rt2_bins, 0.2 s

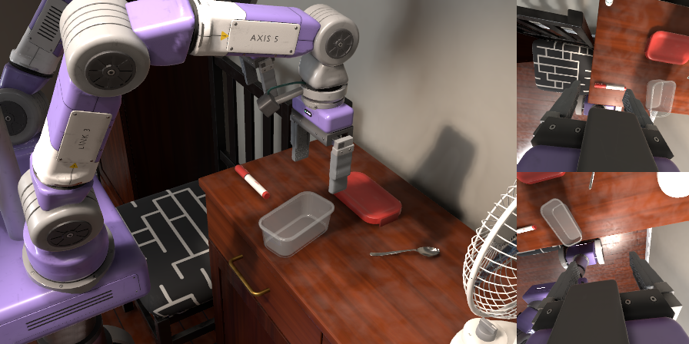R 407 -338 280, 0 0 -100, 0 -100 0, 94. L 532 61 223, 19 -1 -98, -3 -100 1, 80. Camera -50 -945 801, 41 71 -57, 87 -50 -1

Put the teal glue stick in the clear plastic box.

0 128 128 128 128 128 128 0 174 130 115 128 104 125 114
